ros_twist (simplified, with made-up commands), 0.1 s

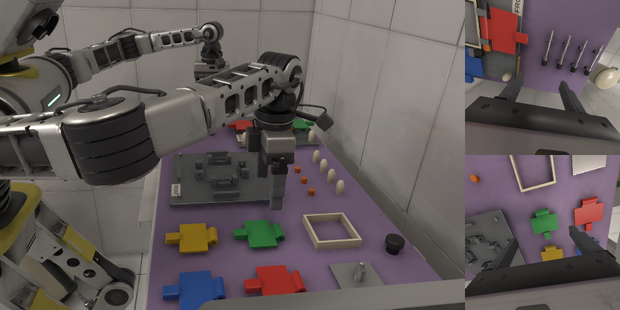R 526 -193 125, 0 0 -100, 0 -100 0, 102. L 465 390 113, -1 1 -100, -100 0 1, 70. Base. Camera 378 -732 461, 13 89 -44, 99 -13 3

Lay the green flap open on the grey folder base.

right_twist: {linear: {x: -0.005, y: -0.007, z: -0.159}, angular: {x: 0.00, y: 0.00, z: 0.00}}
right_gripper: {position: 0.102}
left_twist: {linear: {x: -0.006, y: -0.008, z: -0.105}, angular: {x: 0.00, y: 0.00, z: 0.00}}
left_gripper: {position: 0.034}
cmd_vel: {linear: {x: 0.000, y: 0.000}, angular: {z: 0.00}}
